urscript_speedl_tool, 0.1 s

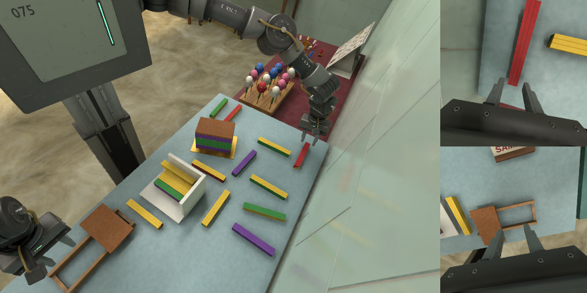R -359 584 112, 0 100 0, -56 0 -83, 42. L 429 700 592, 11 99 -8, -84 14 53, 38. Base. Camera 741, 4 79 61, 100 -5 0

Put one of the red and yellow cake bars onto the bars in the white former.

speedl(in_tool([0.000, 0.000, 0.000, 0.00, 0.00, 0.00]), a=5) # right
rq_move(158) # right
speedl(in_tool([0.000, 0.005, 0.040, 0.00, 0.00, 0.00]), a=5) # left
rq_move(167) # left
set_base([0.000, 0.000, 0.00])
